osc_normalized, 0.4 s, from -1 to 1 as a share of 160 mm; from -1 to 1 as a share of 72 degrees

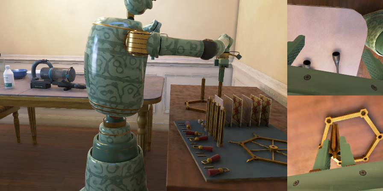R 599 -59 158, -1 0 -100, -34 -94 0, 17. L 341 393 241, 1 0 -100, -50 -87 0, 110. Base. Camera -174 -1359 435, 23 94 -25, 97 -24 1

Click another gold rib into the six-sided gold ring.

[0.050, 0.062, -0.076, -0.006, 0.000, -0.005, 0.99, 0.000, 0.000, 0.000, 0.000, 0.000, 0.000, -1.00, 0.000, 0.000, 0.000]
